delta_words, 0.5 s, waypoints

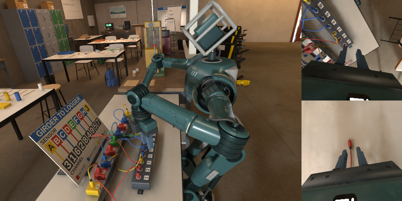R -79 609 1206, 3 78 62, 100 -1 -5, 29. L -40 447 570, 8 100 5, 55 0 -84, 29. Base. Camera 672, -3 42 91, 100 6 0

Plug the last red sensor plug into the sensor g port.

R left 5 down 47 away 43 cw 3 B500500500
